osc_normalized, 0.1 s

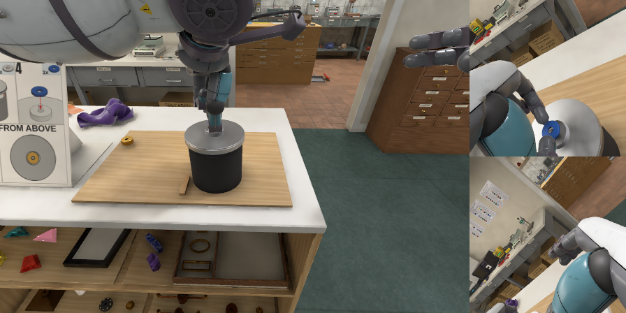R 590 -159 1200, 8 98 -18, 99 -10 -10, 119, tips 21 -14 152, 30 130 154, 6 130 155. L 637 154 1049, -1 8 -100, -88 -47 -3, 9, tips 24 -37 134, 27 -77 136, 9 -55 83. Camera 261 19 1254, 79 18 -58, 22 -98 0

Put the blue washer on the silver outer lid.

[0.000, 0.000, 0.000, 0.000, 0.000, 0.000, -1.00, 0.000, 0.000, 0.000, 0.000, 0.000, 0.000, 0.000, 0.000, 0.000, 0.001, -0.003, -0.014, 0.000, 0.000, 0.000, 1.00, 0.000, 0.000, 0.000, 0.000, 0.000, 0.000, 0.000, 0.000, 0.000]
